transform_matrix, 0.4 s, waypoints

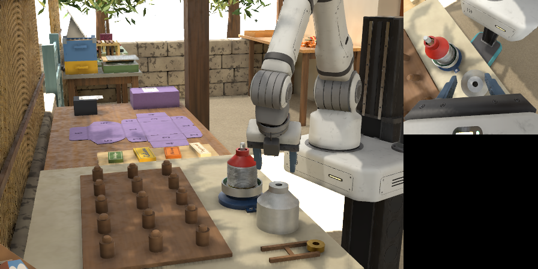R 406 144 135, -38 -33 -87, -66 76 0, 66. Camera 1128 961 511, -52 -81 -27, -84 54 -1
matrix: -0.655 -0.656 -0.375 0.406 -0.569 0.755 -0.325 0.144 0.497 0.001 -0.868 0.135; gripper: 0.066

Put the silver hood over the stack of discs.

matrix: -0.666 -0.642 -0.379 0.409 -0.562 0.767 -0.311 0.159 0.490 0.006 -0.872 0.121
